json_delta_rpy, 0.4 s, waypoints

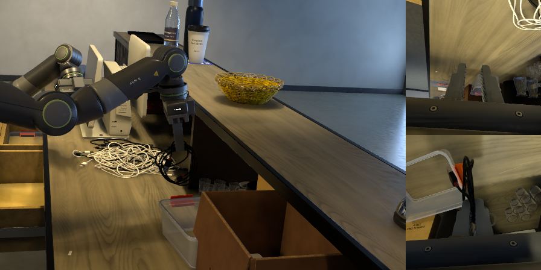R 740 -129 207, 19 0 -98, 10 99 2, 5. L 534 249 173, 17 -62 -77, 97 26 0, 20. Camera 406 -1380 600, 29 92 -27, 96 -27 9

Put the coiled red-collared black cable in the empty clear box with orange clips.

{"right": {"position": {"x": 29.7, "y": -134.6, "z": -16.6}, "rotation": {"roll": -4.5, "pitch": -1.2, "yaw": 19.1}}, "left": {"position": {"x": -0.1, "y": -0.5, "z": 0.1}}}
